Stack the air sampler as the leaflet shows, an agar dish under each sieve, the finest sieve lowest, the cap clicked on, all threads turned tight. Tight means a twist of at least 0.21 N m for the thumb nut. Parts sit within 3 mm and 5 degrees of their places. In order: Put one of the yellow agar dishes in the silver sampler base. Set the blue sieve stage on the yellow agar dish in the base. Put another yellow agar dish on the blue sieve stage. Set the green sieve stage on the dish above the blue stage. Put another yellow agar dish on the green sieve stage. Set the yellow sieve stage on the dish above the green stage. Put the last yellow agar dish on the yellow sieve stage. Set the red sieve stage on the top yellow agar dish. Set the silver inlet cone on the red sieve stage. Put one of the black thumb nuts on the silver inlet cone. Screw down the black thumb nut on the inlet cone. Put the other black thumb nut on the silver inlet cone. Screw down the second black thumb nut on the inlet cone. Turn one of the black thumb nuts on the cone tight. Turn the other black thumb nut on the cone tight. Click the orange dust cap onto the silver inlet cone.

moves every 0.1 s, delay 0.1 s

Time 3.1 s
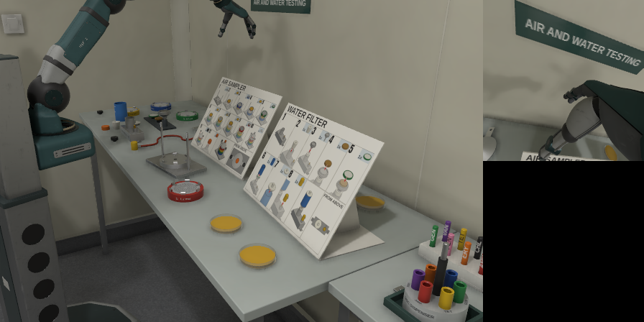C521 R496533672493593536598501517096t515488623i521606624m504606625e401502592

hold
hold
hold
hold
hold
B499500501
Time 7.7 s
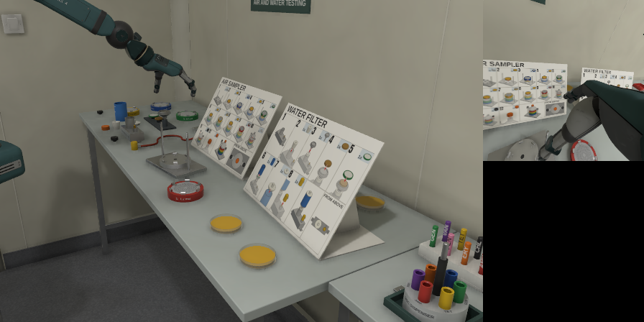C521 R448571576510587548598499482096t515488623i521606624m504606625e342486523

R513524449501512500500
R514525450501512500500
R514525451501512499500
R515525451501512499500
R517525451501512499500
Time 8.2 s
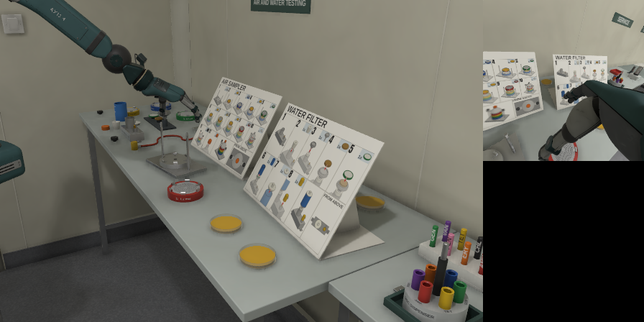C521 R455584551521585548592499462096t515488623i521606624m504606625e349487521

R520525451501512499500
R522524452501512499500
R523523453502511499500
R525523454501511499500
R527522455501510498500
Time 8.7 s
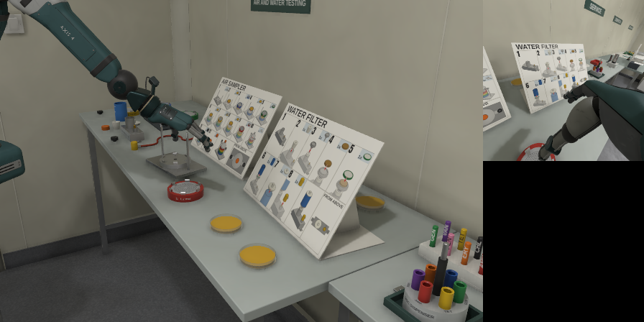C521 R467597528531584545582500443096t515488623i521606624m504606625e363493516

R529520455501510498500
R529519455501510498500
R529519455501509499500
R528519454501509499500
R526519453501509498500
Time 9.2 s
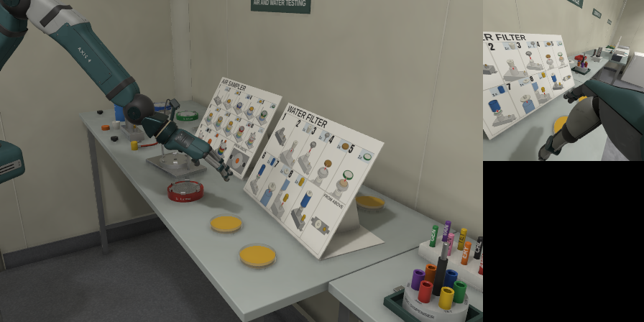C521 R483607505540582541572500430096t515488623i521606624m504606625e377504508

R524518452501509498500
R523517452502509498500
R521518451502509498500
R520519450501509498500
R518519450501508498500
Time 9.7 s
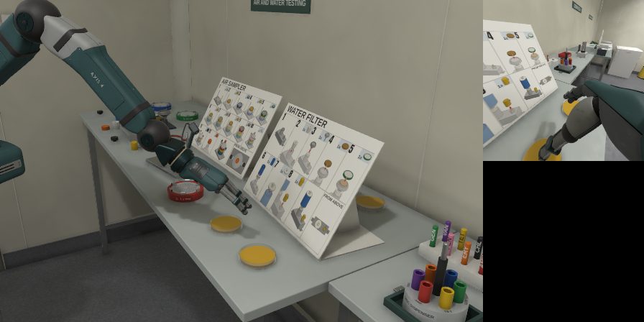C521 R495617480549579536559500420096t515488623i521606624m504606625e388517498

R515520452501508498500
R512521457501507498500
R510522463501506498500
R506523473500505498500
R503521482500503498500
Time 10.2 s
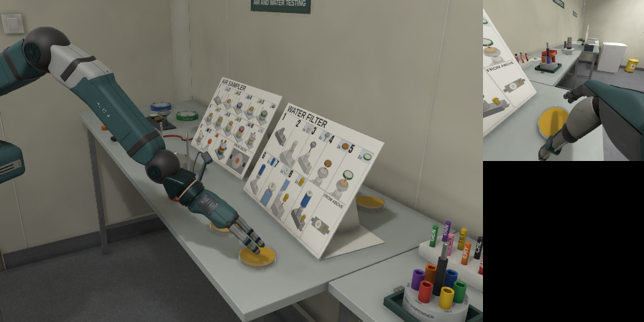C521 R501628459555577532550500413096t515488623i521606624m504606625e394531489

R501513491
hold
R500500499500500500500
hold
hold
hold
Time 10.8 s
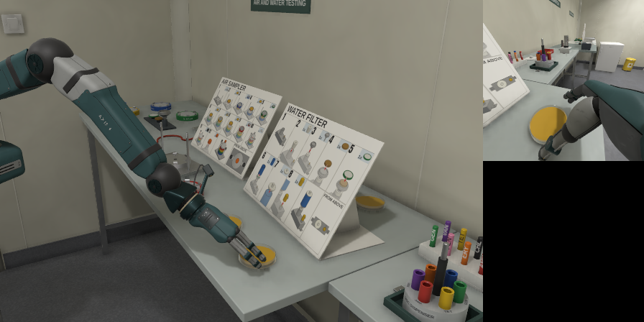C521 R502632457556577531548500412096t515488623i521606624m504606625e395534488

Ri499500500m500493500
Ri497500500m500467494
Ri495500500m501445473
Ri495500500m502450457
Rm502473461
hold
